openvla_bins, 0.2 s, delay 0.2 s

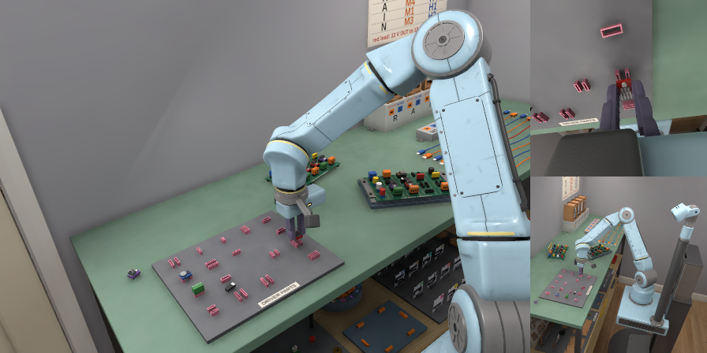R 61 121 897, 8 88 48, 82 -33 46, 16. Base. Camera 577, -8 -88 -47

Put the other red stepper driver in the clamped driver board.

148 116 134 133 175 153 0 128 128 128
